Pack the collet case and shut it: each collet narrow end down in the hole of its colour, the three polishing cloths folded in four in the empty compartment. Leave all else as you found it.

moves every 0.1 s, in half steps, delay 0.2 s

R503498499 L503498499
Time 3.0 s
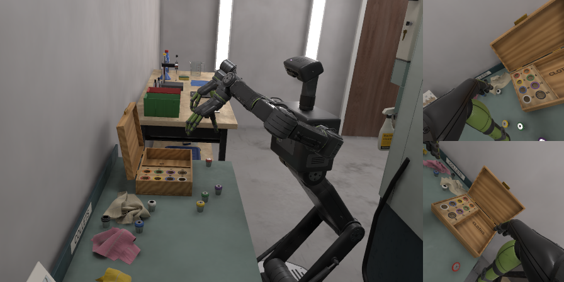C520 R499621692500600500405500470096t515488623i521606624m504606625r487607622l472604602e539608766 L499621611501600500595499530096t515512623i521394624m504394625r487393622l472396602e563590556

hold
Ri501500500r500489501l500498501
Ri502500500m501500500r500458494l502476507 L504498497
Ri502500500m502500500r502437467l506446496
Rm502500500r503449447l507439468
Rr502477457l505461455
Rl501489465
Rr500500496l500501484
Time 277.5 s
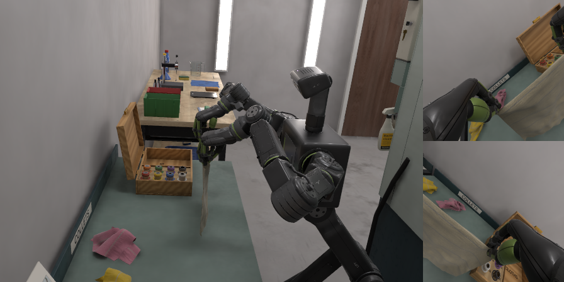C520 R499622596484599497403483481000t514538625i523549625m506551626r490543556l478542551e529596677 L504618533479597508597522489000t515456624i523454624m507451626r490457556l478458551e557606458

R509486509 L505488503
R503492506 L504492502
R503496504
hold
hold
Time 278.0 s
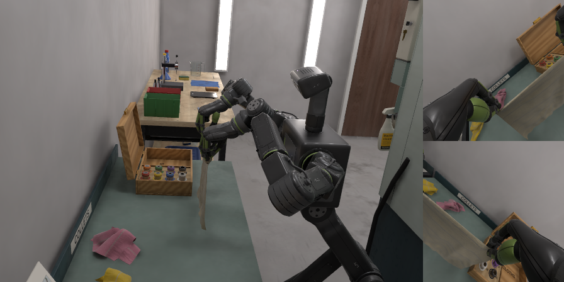C520 R500619598483599497403483481000t514538625i523549625m506551626r490543556l478542551e531595679 L505615534480598508597521490000t515456624i523454624m507451626r490457556l478458551e556604459

hold
hold
hold
hold
hold
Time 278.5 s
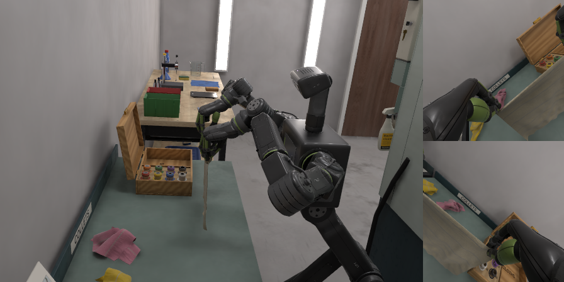C520 R500618598483599497403483481000t514538625i523549625m506551626r490543556l478542551e531595679 L505615534480598508597521490000t515456624i523454624m507451626r490457556l478458551e556604459

hold
hold
hold
hold
hold
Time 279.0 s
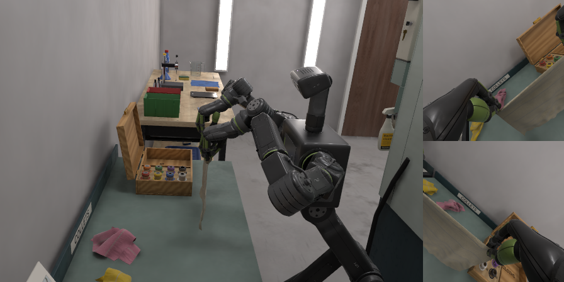C520 R500618598483599497403483481000t514538625i523549625m506551626r490543556l478542551e531595679 L505615534480598508597521490000t515456624i523454624m507451626r490457556l478458551e556604459

hold
hold
hold
hold
hold
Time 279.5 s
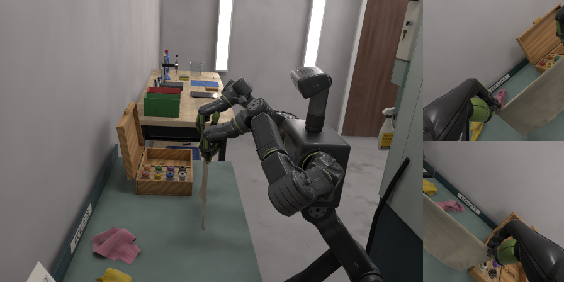C520 R500618598483599497403483481000t514538625i523549625m506551626r490543556l478542551e531595679 L505615534480598508597521490000t515456624i523454624m507451626r490457556l478458551e556604459

hold
hold
hold
hold
hold
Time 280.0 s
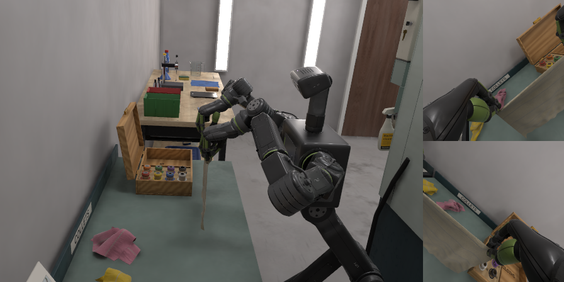C520 R500618598483599497403483481000t514538625i523549625m506551626r490543556l478542551e531595679 L505615534480598508597521490000t515456624i523454624m507451626r490457556l478458551e556604459

hold
hold
hold
hold
hold
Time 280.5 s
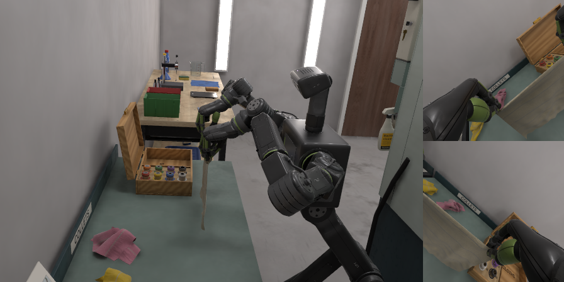C520 R500618598483599497403483481000t514538625i523549625m506551626r490543556l478542551e531595679 L505615534480598508597521490000t515456624i523454624m507451626r490457556l478458551e556604459

hold
R501506503 L503508499
R504514502 L504518500
R505522503 L504528500
R504526502 L504534500e512510491
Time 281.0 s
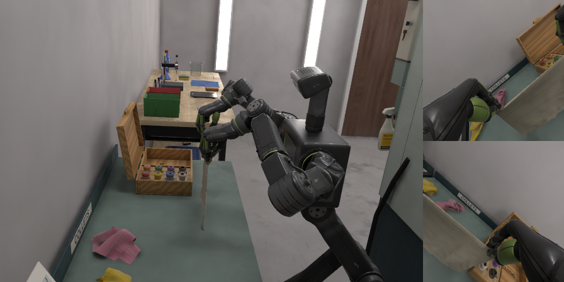C520 R500620598483599497403483481000t514538625i523549625m506551626r490543556l478542551e531595679 L506617534480598508597521490000t515456624i523454624m507451626r490457556l478458551e556605459

R502532501 L502540501
R497536501 L497544501
R482538499 L484544500
R470538497 L471542498
R462536498 L462538498
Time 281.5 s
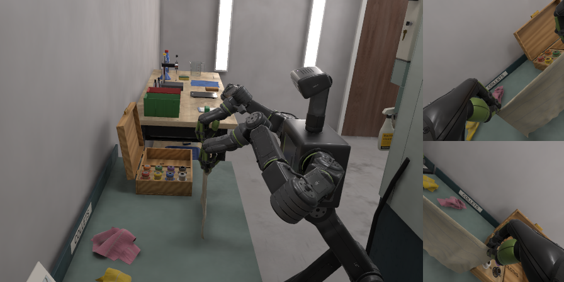C520 R500628598483599497403483481000t514538625i523549625m506551626r490543556l478542551e530599680 L505627535480598508597521490000t515456624i523454624m507451626r490457556l478458551e557608457

R460534499 L459534496
R460532499 L459532496
R460532499 L461532497
R458532498 L460532499
R458532498 L460532499
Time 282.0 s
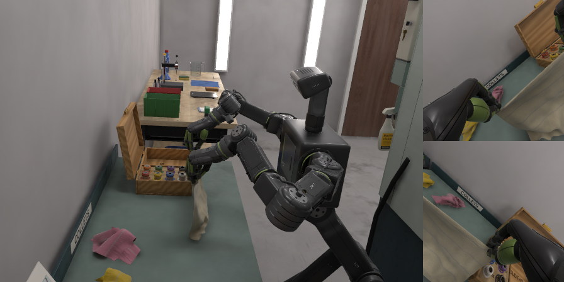C520 R488638597484599497403483481000t514538625i523549625m506551626r490543556l478542551e527607680 L493638534480598508597520490000t515456624i523454624m507451626r490457556l478458551e554615458

R458534498 L459534496
R460534499 L459534496
R462534500 L462534498
R462536498 L463536496
R462536498 L463536496
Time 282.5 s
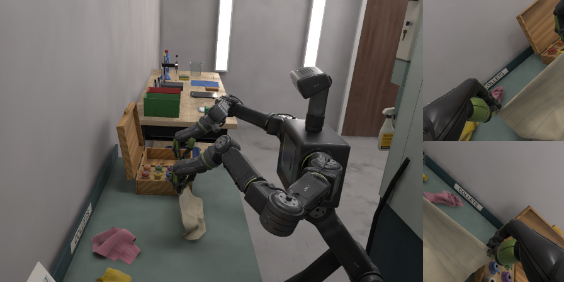C520 R477648596484599497403483481000t514538625i523549625m506551626r490543556l478542551e525612678 L482647533480598508597520490000t515456624i523454624m507451626r490457556l478458551e551620460

R462538498 L465536497
R464540499 L465538497
R464538499 L463538496
R464538499 L465538497
R464538499 L465538497
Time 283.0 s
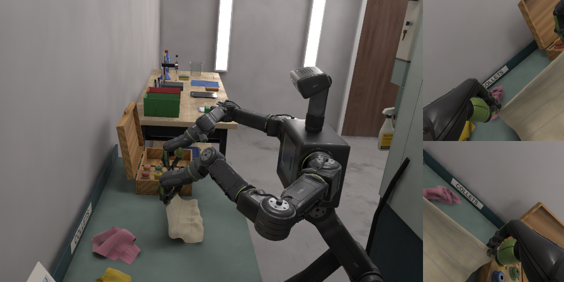C520 R466658595484599497403483481000t514538625i523549625m506551626r490543556l478542551e523618676 L471658533480598508597520490000t515456624i523454624m507451626r490457556l478458551e548625462

R469540499 L470540497
R479540500 L480540498
R505536503 L507536499
R534528505 L536526501
R547526505 L548524503
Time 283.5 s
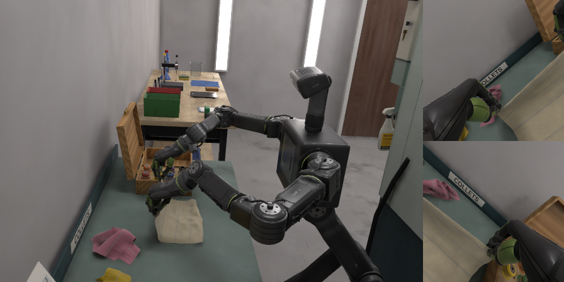C520 R460669595484599497403483481000t514538625i523549625m506551626r490543556l478542551e522624674 L465668532480598508597521490000t515456624i523454624m507451626r490457556l478458551e546630464

R547528505 L548528503
R544534503 L542534502e517508489
R538536505 L538536502
R534534505 L535532503
R530528503 L532528504
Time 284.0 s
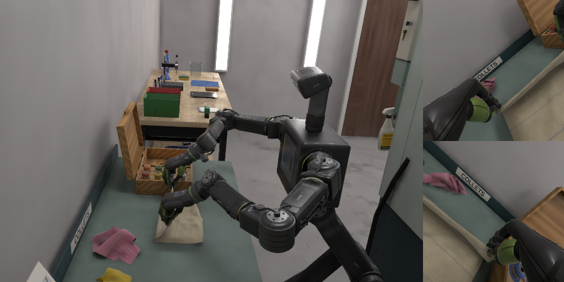C520 R472677596483599497403483481000t514538625i523549625m506551626r490543556l478542551e524628677 L477677533480598508597521490000t515456624i523454624m507451626r490457556l478458551e552633461

R526522503 L527522501
R521518502 L522518501
R517514502 L517514502
R512510504 L511510501
L507504499
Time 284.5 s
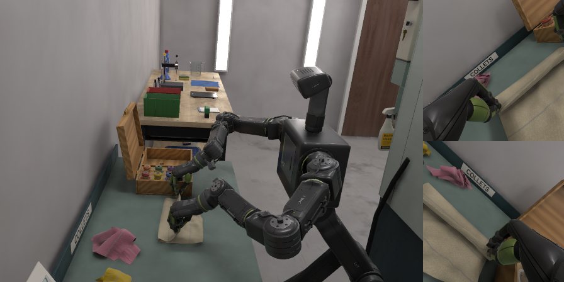C520 R478684596483599497403483481000t514538625i523549625m506551626r490543556l478542551e526632678 L484683533480598508597521490000t515456624i523454624m507451626r490457556l478458551e555636459

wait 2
R502498501
R504498502
R511498501 L509498500
R517498502 L515498501
R521500502 L521500502
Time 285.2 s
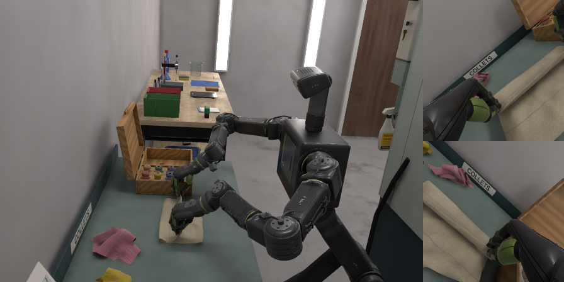C520 R479684596483599497403483481000t514538625i523549625m506551626r490543556l478542551e526633679 L484684533480598508597521490000t515456624i523454624m507451626r490457556l478458551e555636459

R526504503e502500501 L524502502
R526508503e502502501 L524508502
R524512502e502504501 L524512502
R521514502e504510502 L521514502
R520514502e504512502 L518514501
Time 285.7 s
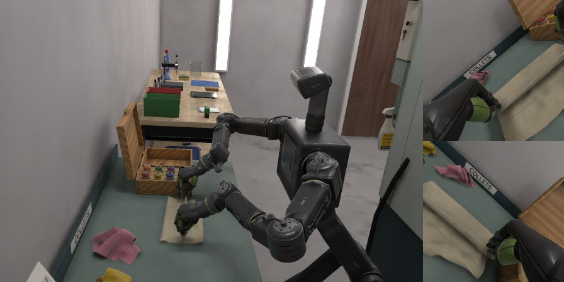C520 R485686596483599497403483481000t514538625i523549625m506551626r490543556l478542551e527633680 L490686534480598508597521490000t515456624i523454624m507451626r490457556l478458551e558637458

R515510501 L515510501
R511506501 L511506501
L506502501
R504500502
hold
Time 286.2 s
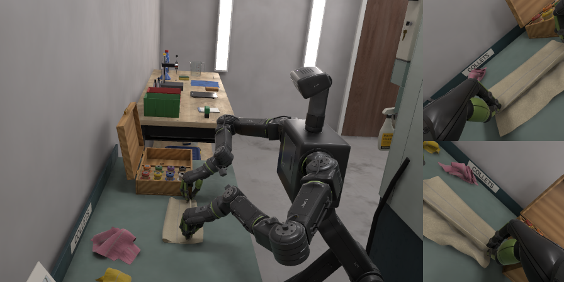C520 R489689597483599497403483481000t514538625i523549625m506551626r490543556l478542551e527635680 L494689534480598508597521490000t515456624i523454624m507451626r490457556l478458551e559639457

hold
Rt505531485i497488494m498486491r500500501l500500501 Lt504474486i496511494m498513491r500500501l500501501
Rt503515494i500500499m499497496r500500503l501498502 Lt502490495i499499499m499501496r500500503l501502503
Rt501496499i501508500m500511499r500496506l500499504 Lt500510500i502485502m500489499r500502507l501501505
Rt501489500i502514501m499515500r500496506l500498505 Lt500518502i501483501m500485500r500503508l501501505
Rt501486500i501516500m500515500r500498506 Lt500521502i501488501m500483501r500502506l500501503
Rt500490500i501511500m500508500r500500504l500500502 Lt499513501i499492500r500501503l500500502
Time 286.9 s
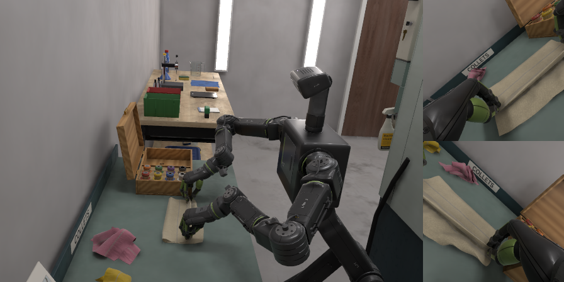C520 R489689597483599497403483481002t515539624i523554625m506556624r490541560l478540554e527635680 L494689534480598508597521490000t516458623i524445626m506446624r490458561l479459555e559638457

Rt500497500i500504500m500502500r500501503l501500502 Lt500503500m500496500r500500502l500500502
Lm500501500
Ri500499500m500499500l501500502
Rm500499500 Lt500499500l500501501
Rl500500501
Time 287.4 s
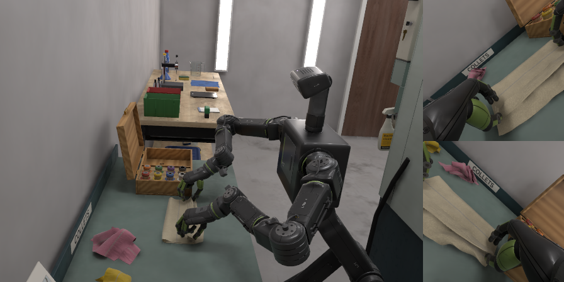C520 R489689597483599497403483481024t515527624i524566625m506567625r490540566l479540559e527635680 L494689534480598508597521490024t515473624i524434626m506434625r490460566l478461559e559638457

hold
R504498500 L504500500498500499500l501500501
R509500500501502498500 L511500501498498495500
R516500500503504495500 L516500504500496491500
R521500500501504494500 L519498503499496490500
R525498500502504492500 L523498503498498487500
R529498502501502489500 L528498504500498487500
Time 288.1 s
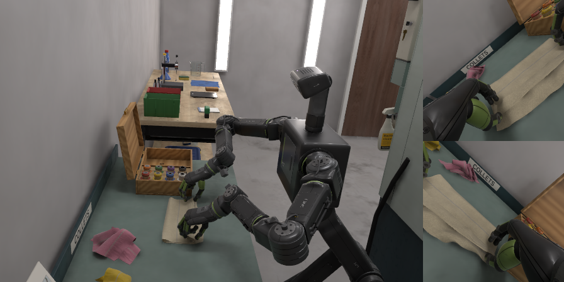C520 R492690596486599498403486482024t515527624i524566625m506566625r490540566l478539559e527635679 L497689534485599507599515492024t515473624i523434626m506434625r490460566l479461560e558638458

R530498503502500488500 L530498503499500488500
R532500504502500488500 L530498503498500487500
R530496503502500488500 L529496505498500487500
R529490502502500488500 L528490506499500488500
R522480501501500489500 L524482506499502488500
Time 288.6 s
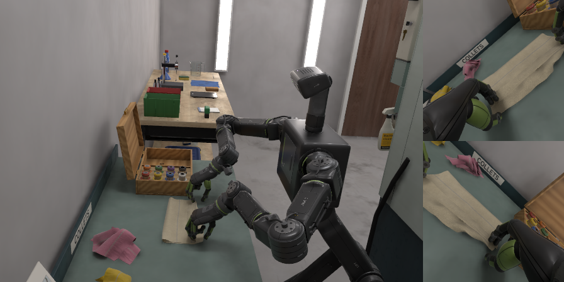C520 R500690597497600500401497483024t515527624i524566625m506566625r490540566l478539559e526635679 L505689535497600505600503493024t515473624i523434626m506434625r490460566l479461560e557637458

R515474501501500489500 L515474506499502488500
R508470502502500492500 L506470510500500491500
R502468501 L501468512
R500472500501500498500 L497470514499500497500
R497474501499500497500 L495472513
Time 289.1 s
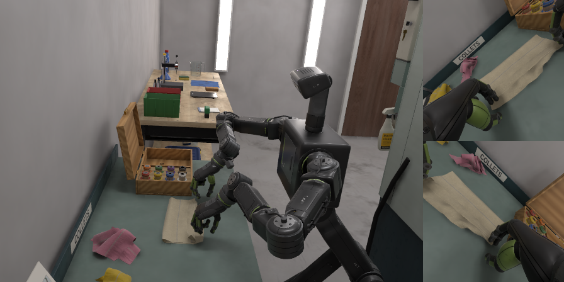C520 R503683597505600501402505483024t515527624i524566625m506566625r490540566l478539559e525630678 L508683537506600505600495492024t515473624i523434626m506434625r490460566l479461560e555633459

R496476500499500497500 L494476511
R496478500501500498500 L497480510
R497484501 L498484508501500498500
hold
hold
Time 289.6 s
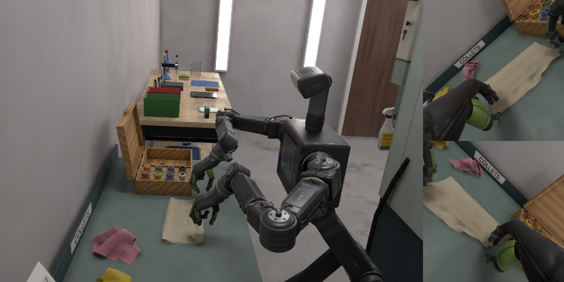C520 R502678597507600502402507483024t515527624i524566625m506566625r490540566l478539559e525627678 L507677539507600505599493492024t515473624i523434626m506434625r490460566l479461560e551631461

hold
hold
hold
L501500498
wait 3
L497500496499494502500t500506500i500494500m500494500
L490502490499486502500
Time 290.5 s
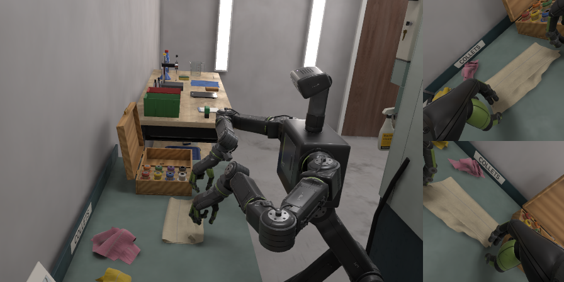C520 R502678597507600502402507483024t515527624i524566625m506566625r490540566l478539559e525627678 L506677539507600505599493492024t515473624i523434626m506434625r490460566l479461560e551631461

L484504487501480503500
L481504485501476503500
L479506484501474503500
L476506482501472503500
L478508481501472503500e492502507
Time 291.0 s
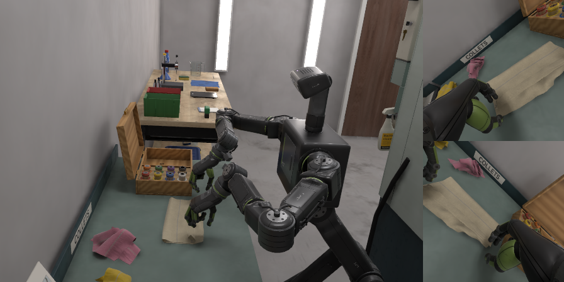C520 R502678597507600502402507483024t515527624i524566625m506566625r490540566l478539559e525627678 L502679536505600506600495508036t515479624i524428626m506428625r490460566l479461560e550633462

L480508482501472503500e489498508
L483512489501476503500e488504509
L489516492499480502500e489514512
L496514495500484500500e492514511
L498510499500488500500e492506507
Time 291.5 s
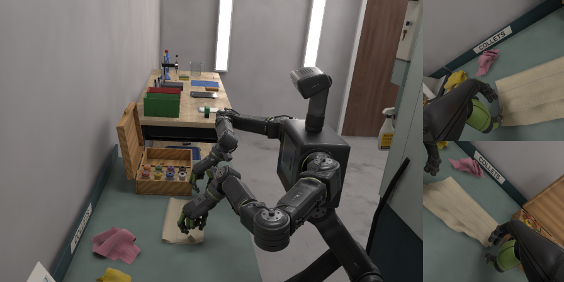C520 R502678597507600502402507483024t515527624i524566625m506566625r490540566l478539559e525627678 L496682532501600508594497533036t515479624i524428626m506428625r490460566l479461560e547634464

L500504500e495504504
L502500501499498502500e499504502
hold
L502498501500500500500
hold
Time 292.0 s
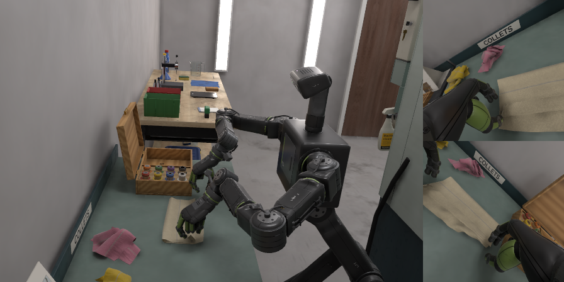C520 R502677597507600502402507483024t515527624i524566625m506566625r490540566l478539559e525627678 L495684531500600508592497540036t515479624i524428626m506428625r490460566l479461560e546635465

L502498501500498500500t500499500i500502500
L502500505498486499500t500493499i500505499m500503499r500500499l500500499
L501504510497474496500t500497500i500503500m500503500r499500500l500501500
L501506512496468495500t501493499i500504499m500503499r500500499l500500499
L501506512496466495500t500501500i500499500m500499500r500500501l500500501e460498540
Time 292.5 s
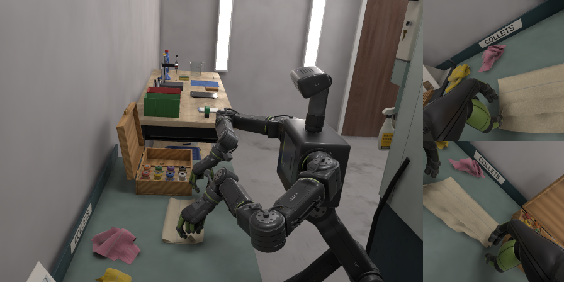C520 R502678597507600502402507483024t515527624i524566625m506566625r490540566l478539559e525627678 L495685532500600507589497546030t515475624i524431625m506429625r490460566l479461559e543636468

L502508513496466495500i500499500m500500501e460488540
L501508510496468495500e465482536
L501512507497480496500e478488524
L503518504e491498513
L504518502r500500499l500500499e496494503
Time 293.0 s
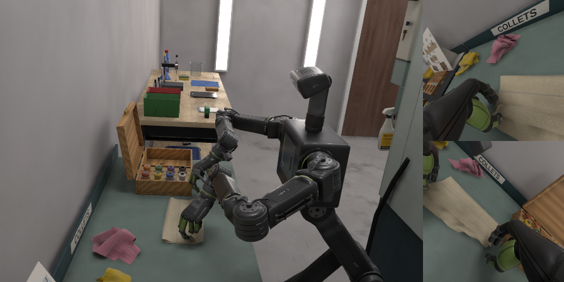C520 R502678597507600502402507483024t515527624i524566625m506566625r490540566l478539559e525627678 L495688534503600504571495571030t515475624i524431625m506430626r490460567l479461560e534634478

L502512501e496492503
hold
L502500501
hold
hold
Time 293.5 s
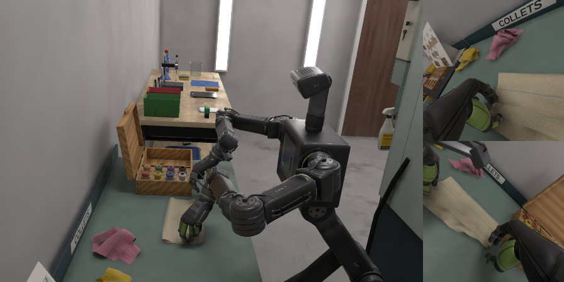C520 R502678597507600502402507483024t515527624i524566625m506566625r490540566l478539559e525627678 L495691535503600504570495571030t515475624i524431625m506431626r490460566l478461559e534633478

Lt500496500i500505500m500506499
L504498502e496488503
L505500503i500505500m500506500e495480502
Lt500497500i500505500m500505500e495486504
L504498502t500497500i500505500m500504500
L504498502t500497500i500505500m500505500
Lt500497500i500506500m500505500
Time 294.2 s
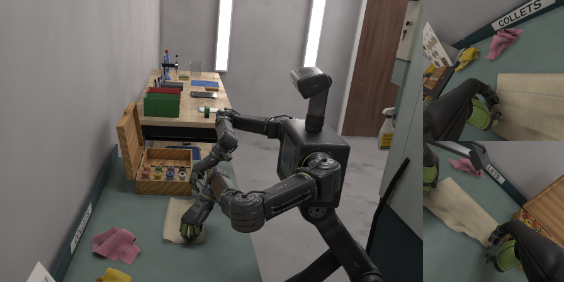C520 R502677597507600502402507483024t515527624i524566625m506566625r490540566l478539559e525627678 L496691535503600504570495571018t515471624i524438626m506439625r490460566l478461559e533631479

Lt500496500i500506500m500505500
L502498501t500496500i500506500m500505500
Lt500496500i500506499m500505500
Lt500496500i500506499m500505500
Lt500496500i500506499m500505500
